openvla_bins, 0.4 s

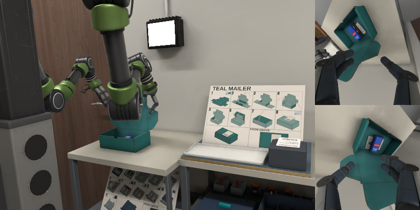R -72 21 1297, -23 88 43, -97 -21 -9, 61, tips 0 -40 145, 12 38 146, -12 39 146. L -280 -13 1459, 54 84 -4, -30 24 92, 62, tips 0 40 145, 12 -39 147, -12 -39 147. Base. Camera 418, -6 -99 -16

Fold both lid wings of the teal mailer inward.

164 114 132 141 113 141 125 128 128 128 128 128 128 128 128 128 129 128 128 128 128 128 125 128 128 128 128 128 128 128 128 128 128 128 128
